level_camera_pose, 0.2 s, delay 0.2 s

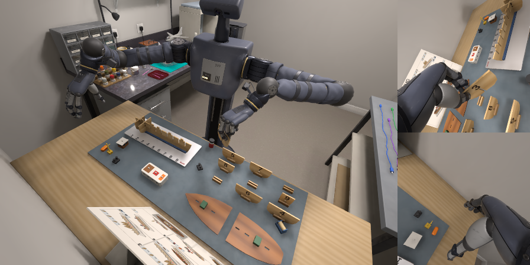R -404 436 595, 0 100 0, -46 0 -89, 96, tips 15 -12 123, 21 106 124, 4 106 125, -13 107 122, -28 104 102. L 137 475 506, -5 98 -20, 96 11 27, 0, tips 15 -40 125, 23 -55 125, 7 -54 126, -10 -41 57, -21 -40 52. Base. Camera 671, 4 67 74, 100 -6 0
R399609399500600500454500411096t500500500i500500500m500500500r500500500l500500500 L534619376495598480596511527000t500500500i500500500m500500500r500500500l500500500 B500500500

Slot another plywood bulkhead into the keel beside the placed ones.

L506617389489598483599512500000t501485495i499507497m499507497r500498499
